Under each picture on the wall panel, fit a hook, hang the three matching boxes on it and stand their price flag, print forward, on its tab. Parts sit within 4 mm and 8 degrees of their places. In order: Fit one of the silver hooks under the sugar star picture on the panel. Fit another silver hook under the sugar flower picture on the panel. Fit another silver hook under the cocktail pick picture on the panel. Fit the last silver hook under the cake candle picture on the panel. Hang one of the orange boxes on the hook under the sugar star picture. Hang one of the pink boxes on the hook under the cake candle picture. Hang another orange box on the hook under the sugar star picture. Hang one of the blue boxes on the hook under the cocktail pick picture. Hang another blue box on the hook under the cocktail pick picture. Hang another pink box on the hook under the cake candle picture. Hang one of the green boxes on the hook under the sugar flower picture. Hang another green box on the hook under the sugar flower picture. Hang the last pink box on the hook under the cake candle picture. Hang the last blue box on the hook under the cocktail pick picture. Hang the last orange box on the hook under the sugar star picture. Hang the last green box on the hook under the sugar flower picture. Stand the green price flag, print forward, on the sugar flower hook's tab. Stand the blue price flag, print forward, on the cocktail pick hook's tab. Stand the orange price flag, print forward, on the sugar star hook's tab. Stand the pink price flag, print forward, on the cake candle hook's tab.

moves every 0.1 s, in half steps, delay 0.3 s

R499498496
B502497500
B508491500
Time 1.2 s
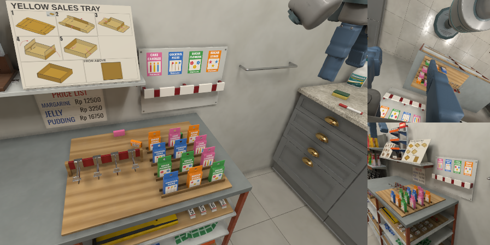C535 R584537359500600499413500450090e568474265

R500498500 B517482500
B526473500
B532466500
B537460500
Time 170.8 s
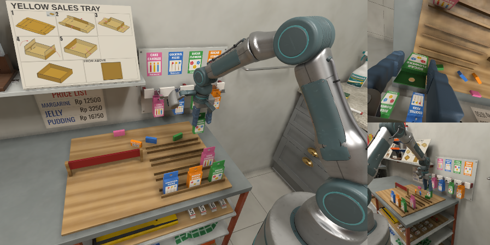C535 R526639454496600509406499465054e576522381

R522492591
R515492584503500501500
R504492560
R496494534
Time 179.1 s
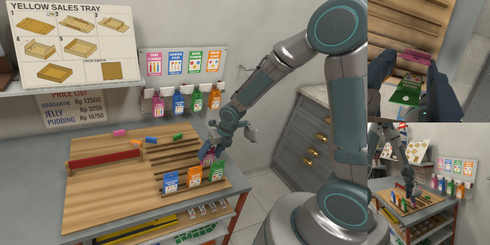C535 R547654416494598516594500535068e584511366

R502498499500500500485
hold
hold
hold
hold
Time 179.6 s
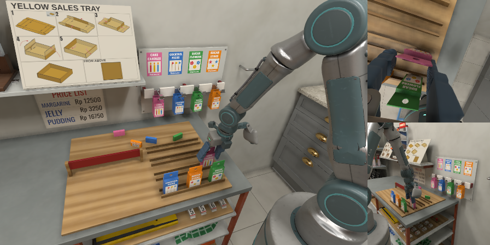C535 R547656416494598516594500535068e583511367

hold
R500494500
R498470501
R493448504500500500497
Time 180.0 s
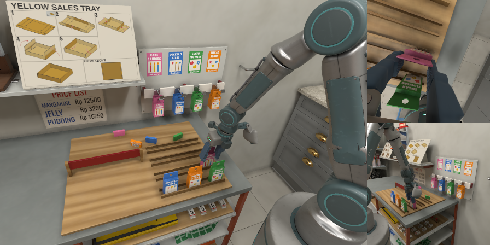C535 R547656416494598516594500535054e583511367

R470450527500500500509
R443466555
R427478571500500500490
R425482572500500500509
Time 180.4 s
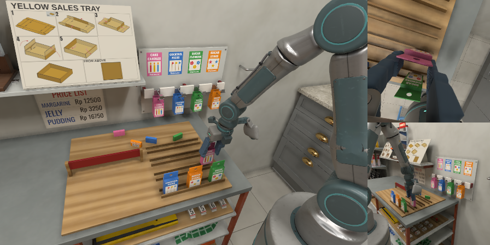C535 R545649417494598516594500535054e586509363

R429482570501500502500
R429482570502500503490
R427482571501500502510
R427482571501500502490
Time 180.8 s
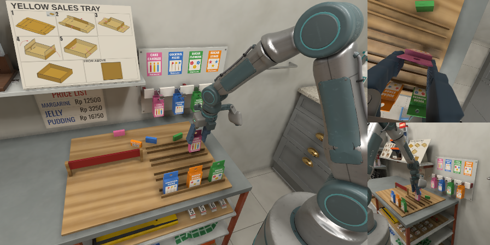C535 R530645432495599515594499535053e580514369

R427482571501500502490
R426482569501500502497
R426484569501500502493
R429484570
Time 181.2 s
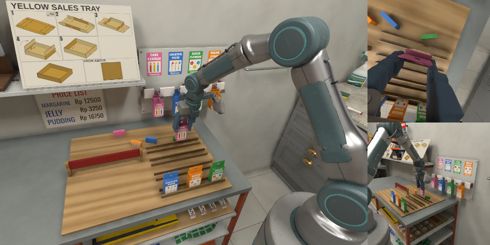C535 R514641448495599515594500535061e571522378

R456488546
R487492516
hold
hold
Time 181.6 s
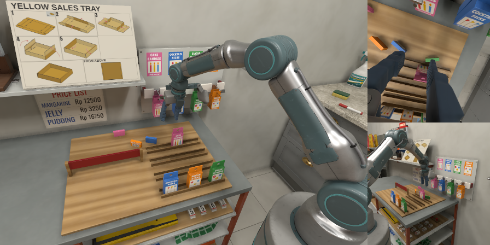C535 R498639463495599515594500535053e562535387

hold
hold
hold
R506496494500500500515
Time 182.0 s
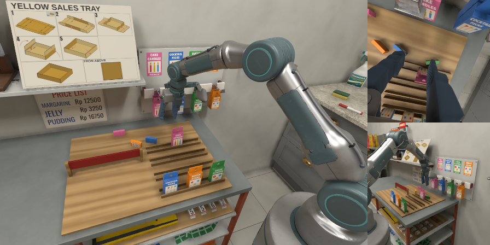C535 R498638463494599516594500535053e561537388

R527498475500498500500
R549502455
R566502441501498502500
R568502440500496500500
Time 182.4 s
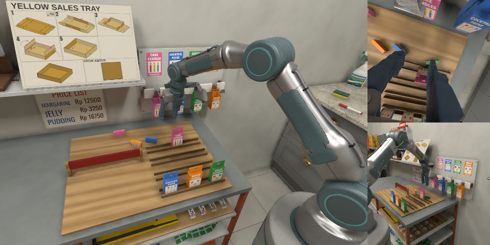C535 R498638463494599516594500535053e561536388

R553502453
R533502471500498500500
R514500486
hold
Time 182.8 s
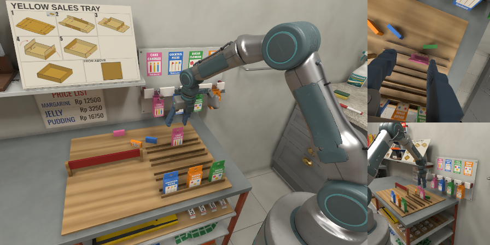C535 R510639452493598516593500537068e569525381

hold
hold
R503496498
hold
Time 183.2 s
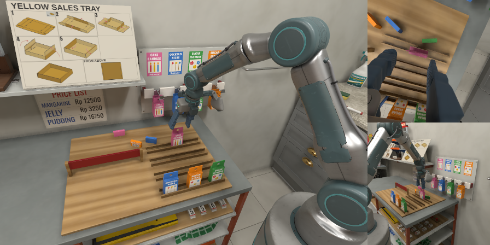C535 R514640448493598516593500538068e571522378

hold
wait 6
R500522500
R498546501
R497560502
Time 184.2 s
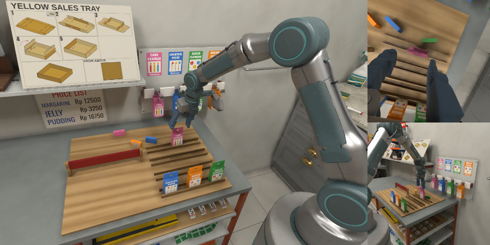C535 R514639448493598516593500538068e571522378

R495558503
R496546501
R496532498
R498516497502500499500
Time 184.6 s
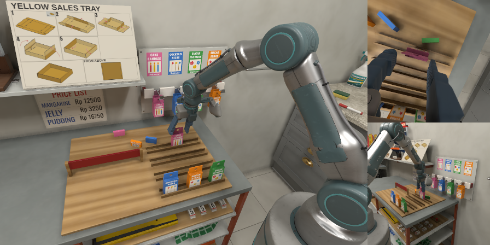C535 R513650449493599516593500538068e568526381

R499508498
hold
hold
R503496498498500501485
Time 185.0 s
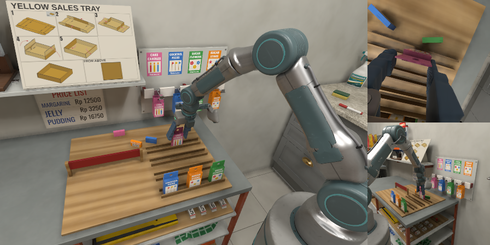C535 R512656449494598517593499538068e565530384

hold
hold
hold
R502498499500500500497
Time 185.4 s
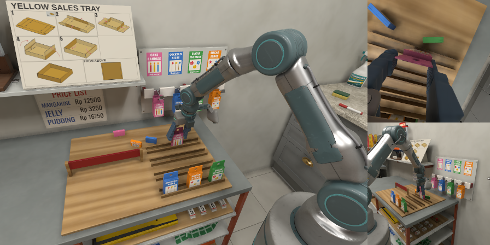C535 R512657449494599516593500538058e565530384

hold
R502492499500500500490
R503468501502500499490
R499440506
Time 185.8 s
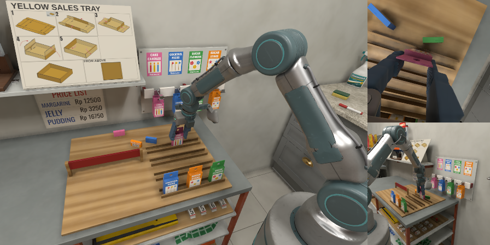C535 R512657449494599516593500538053e565530384

R484424523500500500505
R465424545498502501500
R445446561498504501500
R432466567
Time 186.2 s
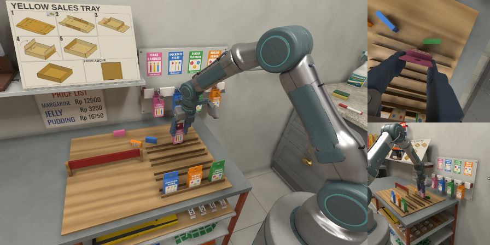C535 R511648450494598516593499538049e566528382

R430480568501502502500
R437484564503502501500
R459490549503502501497
R479494533
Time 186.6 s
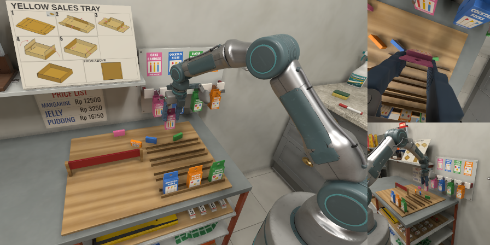C535 R501639461494599515593500536049e563534387

R495494518
hold
hold
hold
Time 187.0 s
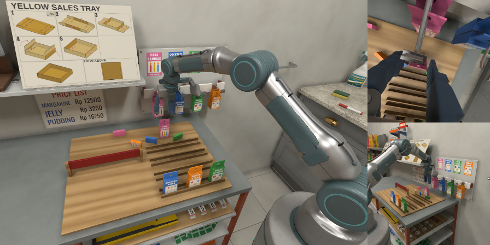C535 R491637473495599516594499535052e556547394

hold
hold
hold
hold
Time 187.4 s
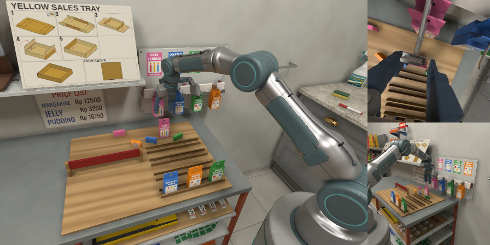C535 R490637473494598516594500535052e556548394

hold
hold
hold
R513502487508500504513
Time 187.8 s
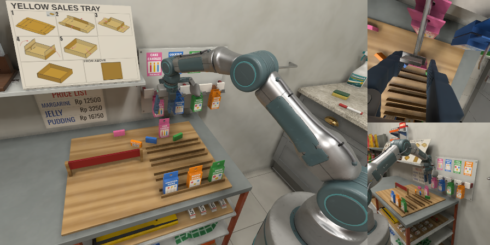C535 R490637473494598517594500535052e556547394

R521506474517498508500
R526504463523498509500
R525504466523498509500
R519504475516498506500
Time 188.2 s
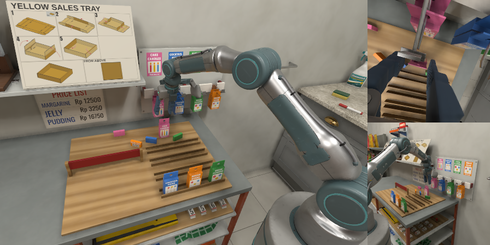C535 R492638472493598520594500535055e557545393

R513502484509500503500
R506502491504500502500
hold
hold
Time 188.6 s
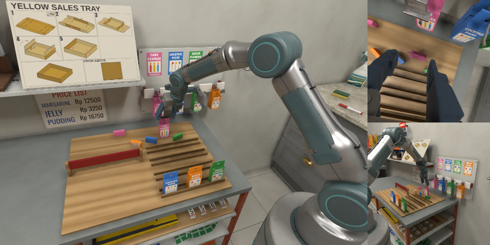C535 R496639466487593534593500536065e562532384

R504496499
hold
R504496499
R504496499
hold
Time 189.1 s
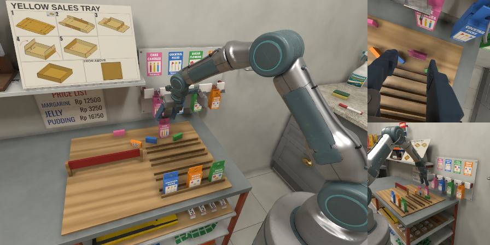C535 R496640465486593535593500536065e563531383

hold
hold
hold
hold
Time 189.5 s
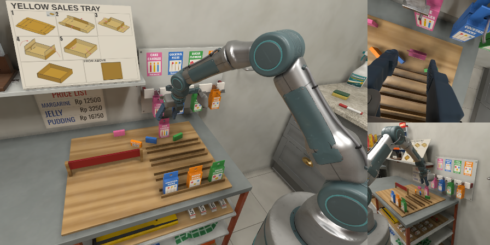C535 R497639465486593535593500536065e563531383

hold
hold
hold
hold
R501498497
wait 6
R501520502500502500500
R498544504
R493560504500504500500
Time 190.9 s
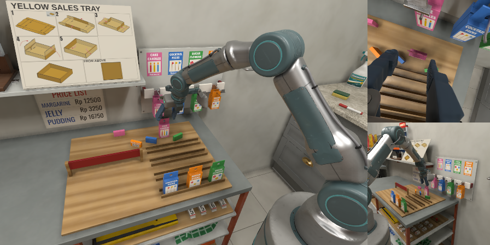C535 R496639465486593535593500536065e563531383

R493560504503504501500
R494548502
R496532501
R497516499
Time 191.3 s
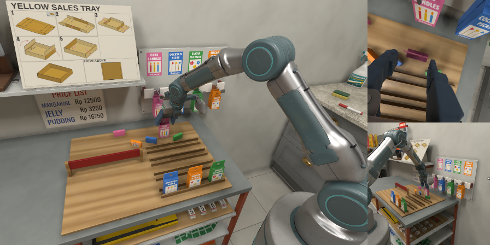C535 R495650466487593535594500534065e560535386

R500506500
R502500499
hold
R502498499500502500486
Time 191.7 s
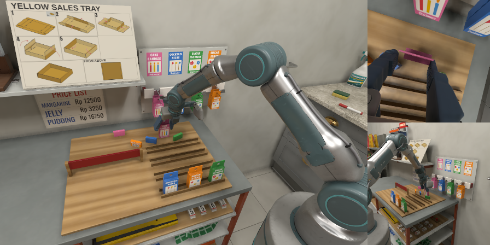C535 R494656466487593536594500534065e557540388

hold
hold
hold
R503492498
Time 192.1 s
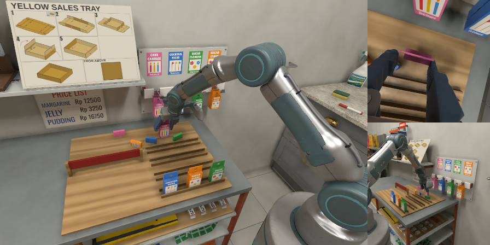C535 R494657466488593536594500533065e557540388

R503474498
R503452501
R497432507498498501500
R493424514
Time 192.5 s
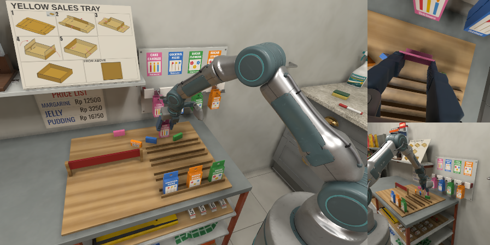C535 R494656466488593536594499533052e557540388

R491434523500498500500
R489448527
R491470526
R493488519
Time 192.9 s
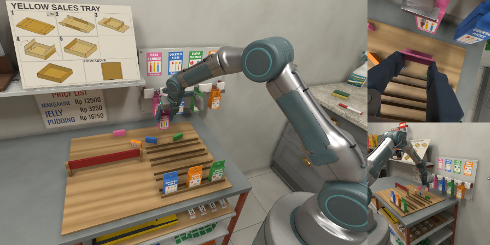C535 R493644468487593535594500534052e559536386

R498496511
hold
hold
hold
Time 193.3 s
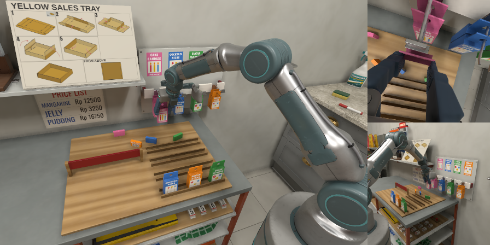C535 R490637473487593535594500534052e559537387

hold
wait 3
R496500512503500501500
R489504527
R486506536
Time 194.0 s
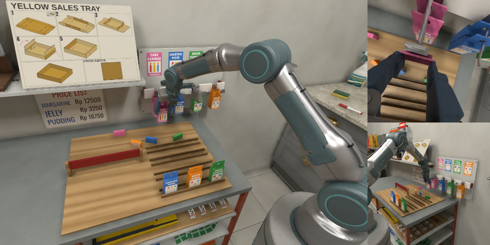C535 R490637474487593535594500534052e559538388

R488506537
R493504529
R496502519
R498500508
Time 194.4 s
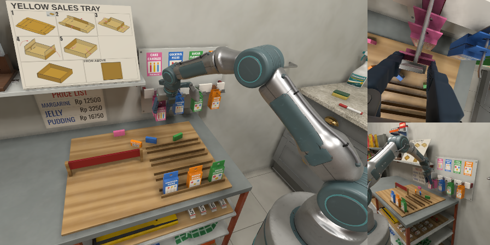C535 R487639480487592536594499535052e557543390

hold
hold
R503498498500500500510
hold
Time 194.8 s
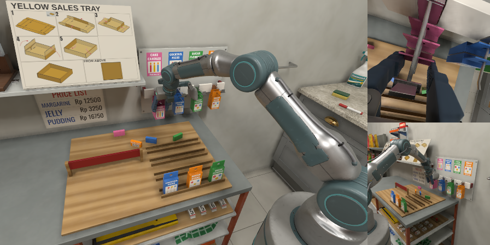C535 R486640483487592536594499535052e556547393

hold
hold
R504496495
R514488474500502500500
R525482447500506500506
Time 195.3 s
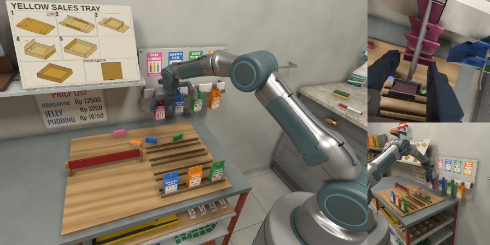C535 R486640483487592536594499535062e556547393

R526484424496528498500
R521494413489552498500
R512500410487568499500
R510500411486574500500
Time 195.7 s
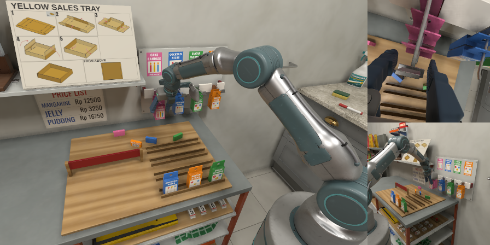C535 R489638478488592537595499533068e557541390

R512502410484574501500
R512500410483574504500
R509500410484574506500
R509500410486576507500
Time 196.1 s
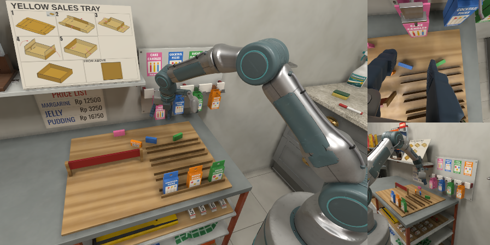C535 R492638459504595531599500487068e555537382

R508500408487576509500
R506498409488574511500
R505498410491574511500
R503500411492574513500
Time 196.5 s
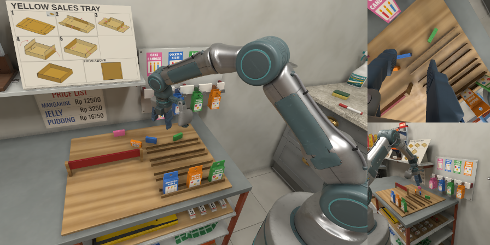C535 R493639440513598517577500437068e553534377

R503500411493574514500
R503498411496574515500
R504498413497574514500
R503498414500574514500
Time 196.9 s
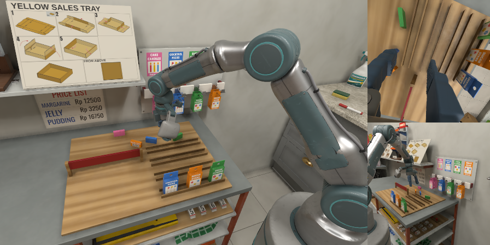C535 R494639421510599504532501405068e556528370

R504500416502574513500
R504498416504574514500
R502498417504574514500
R504498416506572513500
